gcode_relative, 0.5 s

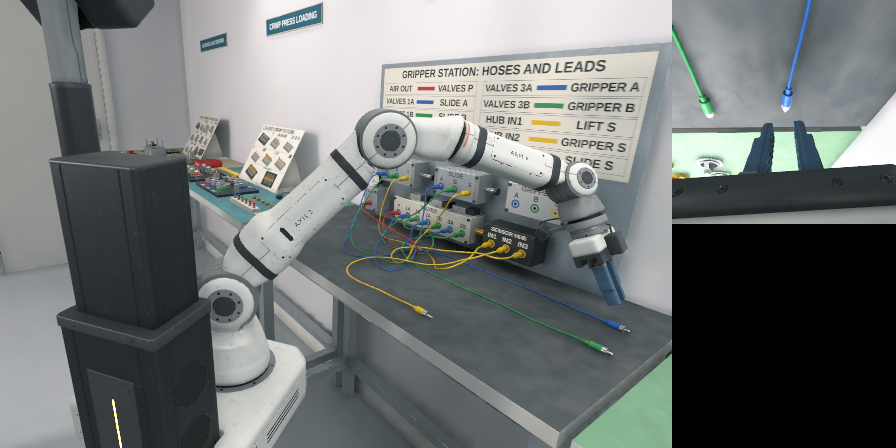R 294 -679 67, -21 -44 -87, 89 -46 1, 21. Base. Camera -528 -422 408, 90 32 -30, 34 -94 2

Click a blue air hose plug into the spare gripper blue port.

G91 G1 X1.9 Y-4.8 Z-19.8 A-0.3 B0.3 C-3.2 S20.8
